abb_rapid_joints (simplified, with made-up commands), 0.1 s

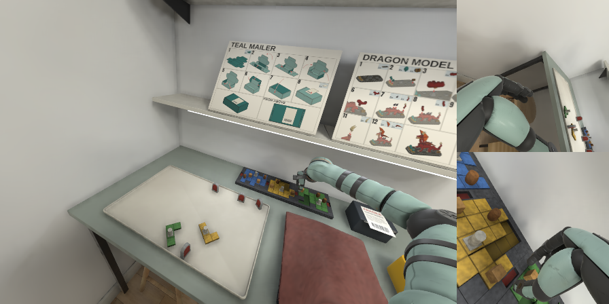R joints 1 90 2 82 78 -62 61, 457 -682 62, -5 -9 -99, 75 -66 2, 15, tips 13 20 104, 13 59 106, 5 36 62. L joints -58 9 37 137 155 -80 46, 164 295 115, 35 -92 15, -85 -24 47, 81, tips 13 10 103, 18 -89 104, 3 -90 105. Torso joints 164. Base. Head -33 18. Camera 195 -52 523, 71 -51 -49, -52 -84 12
T_ROB_R: MoveAbsJ [1.1,90.4,2.3,81.6,77.9,-62.3,61.0], v10, fine, tool0;
T_ROB_R: g_MoveTo 15.1;
T_ROB_R: Set_thumb [12.7,20.0,104.5];
T_ROB_R: Set_index [12.5,59.0,105.8];
T_ROB_R: Set_middle [5.5,36.4,62.4];
T_ROB_L: MoveAbsJ [-57.9,8.8,37.3,137.4,154.7,-80.0,45.9], v10, fine, tool0;
T_ROB_L: g_MoveTo 80.6;
T_ROB_L: Set_thumb [12.7,10.3,103.3];
T_ROB_L: Set_index [17.8,-89.0,104.3];
T_ROB_L: Set_middle [3.4,-89.5,105.3];
Set_torso [163.6];
Set_base [0.0,0.0,0.0];
Set_head [-32.5,18.2];

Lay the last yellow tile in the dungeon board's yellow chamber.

T_ROB_R: MoveAbsJ [-10.4,91.3,12.4,89.4,83.1,-54.9,46.2], v500, fine, tool0;
T_ROB_R: g_MoveTo 15.5;
T_ROB_R: Set_thumb [12.9,20.1,104.5];
T_ROB_R: Set_index [12.4,58.9,105.8];
T_ROB_R: Set_middle [5.4,36.5,62.2];
T_ROB_L: MoveAbsJ [-57.9,8.8,37.2,137.4,154.7,-79.9,46.0], v10, fine, tool0;
Set_base [-0.1,-0.1,0.0];
